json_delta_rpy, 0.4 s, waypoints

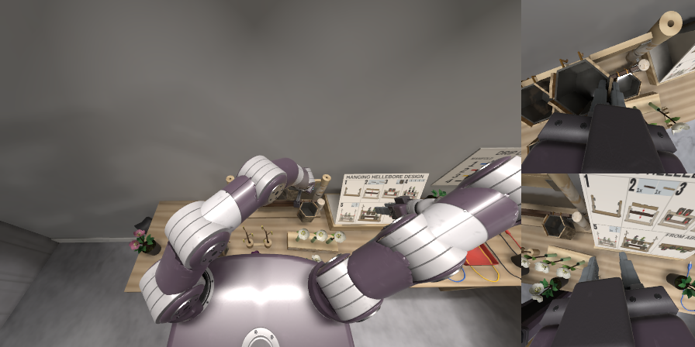R 350 -511 1154, 47 16 -87, 32 -95 0, 40. L 476 -192 1118, 41 -17 -89, -49 -87 -6, 11. Base. Head 0 52. Camera 18 -4 1809, 62 0 -79, 0 -100 0

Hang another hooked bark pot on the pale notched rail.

{"right": {"position": {"x": -0.2, "y": -0.1, "z": 0.0}}, "left": {"position": {"x": 5.4, "y": 1.1, "z": -28.4}, "rotation": {"roll": 0.8, "pitch": 0.1, "yaw": -0.5}, "grip": 0.00}}
